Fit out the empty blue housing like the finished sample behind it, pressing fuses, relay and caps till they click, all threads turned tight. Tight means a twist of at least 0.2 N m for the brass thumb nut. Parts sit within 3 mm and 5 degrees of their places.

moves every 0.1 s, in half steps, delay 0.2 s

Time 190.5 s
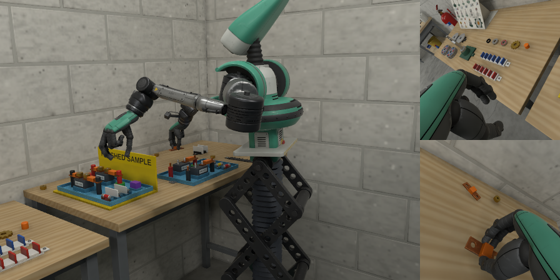C511 R459599701499600501439499579018t515530624i524563625m506563625r490543556l478542551e531546746 L429569545500600500592500538036t515479625i523428626m507428626r490460566l478461559e523535509

R506478398499482498500e429448464
R507490397499480498500e433468454
R506504404500482500500e438476450
R505518413500484500500e447490450
R505524433499486498500
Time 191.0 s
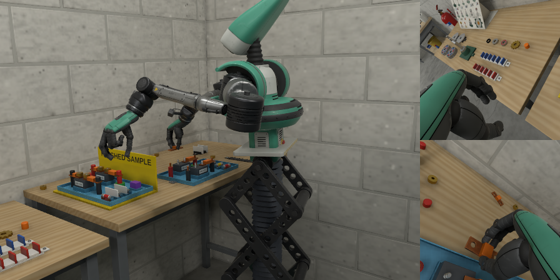C511 R460595676499600501427499568018t515530624i524563625m506563625r490543556l478542551e513536735 L429569545500600500592500538036t515479625i523428626m507428626r490460566l478461559e523535509

R502520454497490499500
R502512473498494501500
R502504488
hold
hold
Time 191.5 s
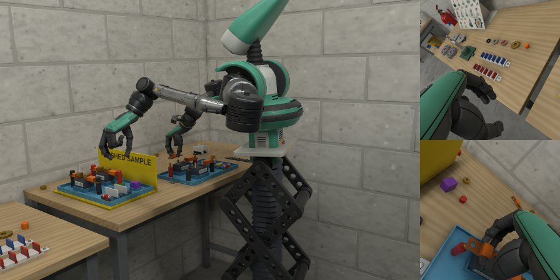C511 R461599663499600501421499561018t515530624i524563625m506563625r490543556l478542551e507538728 L429569545500600500592500538036t515479625i523428626m507428626r490460566l478461559e523535509

R498500501
R496504502499502498500
R494506502
R493506503499502498500
R493506503i498489496
R496508502
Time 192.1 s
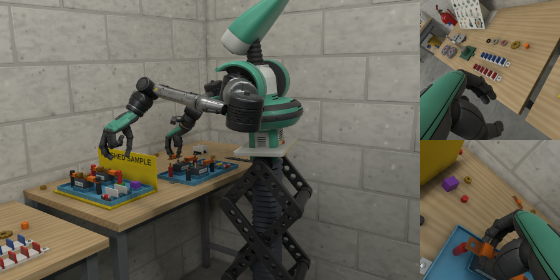C511 R460600663500600500421500562018t515530624i524563625m506563625r490543556l478542551e507538728 L429569545500600500592500538036t515479625i523428626m507428626r490460566l478461559e523535509

R500510500
R500510500
R500508500
R500506500
R500506500
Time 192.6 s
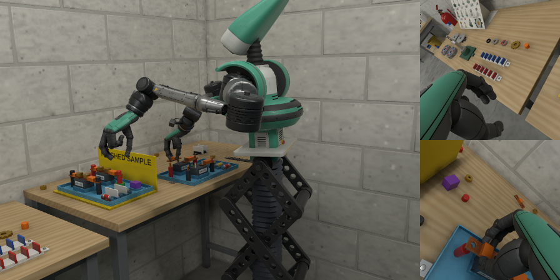C511 R460603663501600500422500562018t515530624i523562625m506563625r490543556l478542551e507539727 L429569545500600500592500538036t515479625i523428626m507428626r490460566l478461559e523535509

R502508499
R502510499
R500510500
R500510500
R500510500
